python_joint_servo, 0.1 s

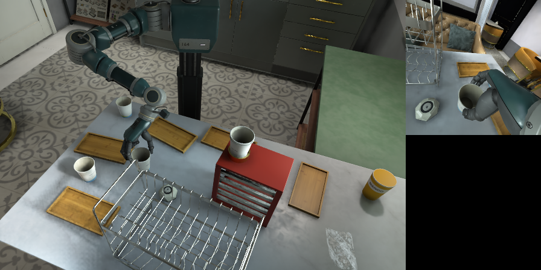R joints 90 44 -109 108 -139 85 -43, 590 -175 146, 29 13 -95, 55 -84 5, 62, tips 15 8 124, 24 86 125, 6 85 125, -10 42 58, -22 41 53. Torso joints 786. Base. Camera 1241 6 947, -69 5 -73, 2 100 5
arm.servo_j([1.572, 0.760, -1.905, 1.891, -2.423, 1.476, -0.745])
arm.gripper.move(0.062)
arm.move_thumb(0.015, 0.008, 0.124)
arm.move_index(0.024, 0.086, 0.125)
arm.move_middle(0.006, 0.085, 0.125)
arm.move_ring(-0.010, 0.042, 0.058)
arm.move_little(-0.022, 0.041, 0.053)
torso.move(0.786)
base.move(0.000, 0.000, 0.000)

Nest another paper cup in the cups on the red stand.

arm.servo_j([1.628, 0.691, -1.873, 1.880, -2.354, 1.537, -0.776])
arm.gripper.move(0.048)
arm.move_thumb(0.015, 0.014, 0.124)
arm.move_index(0.024, 0.081, 0.125)
arm.move_middle(0.006, 0.083, 0.124)
arm.move_little(-0.021, 0.041, 0.053)
torso.move(0.784)
